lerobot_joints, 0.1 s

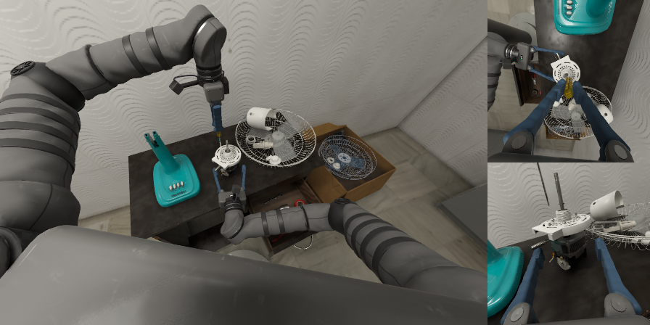R joints 43 7 -109 97 -12 -105 -44, 459 134 349, 95 29 -10, 29 -96 -2, 110. L joints 92 40 -81 105 -129 125 139, 499 169 564, -1 1 -100, 89 46 -1, 13. Camera 92 12 942, 57 9 -81, 16 -99 0
{"right_j1.pos": 43.4, "right_j2.pos": 6.6, "right_j3.pos": -109.0, "right_j4.pos": 97.5, "right_j5.pos": -12.2, "right_j6.pos": -104.6, "right_j7.pos": -44.5, "right_grip.pos": 89, "left_j1.pos": 91.9, "left_j2.pos": 39.8, "left_j3.pos": -80.9, "left_j4.pos": 105.3, "left_j5.pos": -129.4, "left_j6.pos": 125.2, "left_j7.pos": 139.1, "left_grip.pos": 11}

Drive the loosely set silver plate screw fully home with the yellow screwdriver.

{"right_j1.pos": 46.6, "right_j2.pos": 4.8, "right_j3.pos": -108.4, "right_j4.pos": 92.2, "right_j5.pos": -10.8, "right_j6.pos": -99.3, "right_j7.pos": -43.7, "right_grip.pos": 89, "left_j1.pos": 91.9, "left_j2.pos": 39.9, "left_j3.pos": -80.9, "left_j4.pos": 105.3, "left_j5.pos": -129.3, "left_j6.pos": 125.2, "left_j7.pos": 139.1, "left_grip.pos": 0}
